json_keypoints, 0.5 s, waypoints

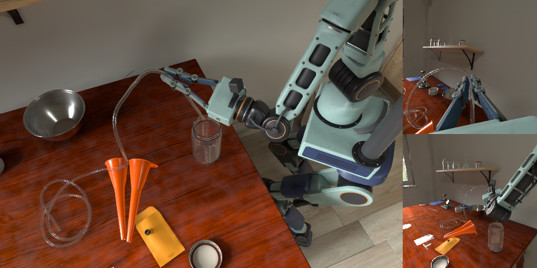R 461 275 358, 99 -6 11, -9 -91 39, 8. Camera 164 750 928, 23 -51 -83, -92 -40 -1
{"arm": {"points": [341.4, 281.9, 345.5, 461.8, 287.8, 352.9, 459.2, 262.6, 363.8]}}

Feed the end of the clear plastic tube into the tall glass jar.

{"arm": {"points": [342.0, 282.3, 344.8, 462.1, 284.5, 354.0, 460.1, 266.2, 361.8]}}
